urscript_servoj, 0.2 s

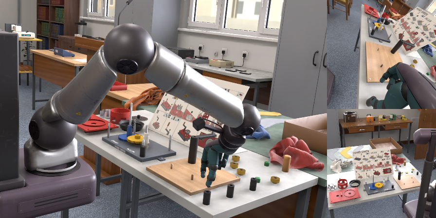R joints 82 50 58 94 -4 64 -88, 424 -201 58, -12 7 -99, 50 87 0, 26, tips 15 18 125, 16 76 126, 6 43 74, -10 40 66, -21 39 59. Torso joints 590. Base. Camera -333 -917 489, 61 75 -23, 78 -62 8
servoj([1.4267, 0.8669, 1.0085, 1.6432, -0.0653, 1.1189, -1.5336])
rq_move(185)
set_thumb([0.015, 0.018, 0.125])
set_index([0.016, 0.076, 0.126])
set_middle([0.006, 0.043, 0.074])
set_ring([-0.010, 0.040, 0.066])
set_little([-0.021, 0.039, 0.059])
set_torso([0.590])
set_base([0.000, 0.000, 0.0000])

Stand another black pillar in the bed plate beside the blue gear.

servoj([1.4408, 0.8883, 0.9915, 1.6182, -0.0812, 1.1417, -1.5622])
rq_move(184)
set_ring([-0.010, 0.040, 0.065])
